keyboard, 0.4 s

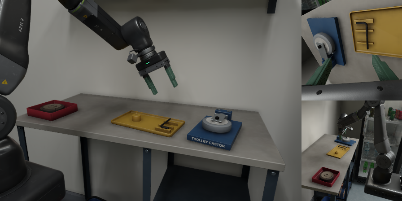R 52 167 764, 47 88 -5, -76 43 48, 80. Base. Camera 324, 0 27 96, 100 -2 0

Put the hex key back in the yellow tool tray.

esc
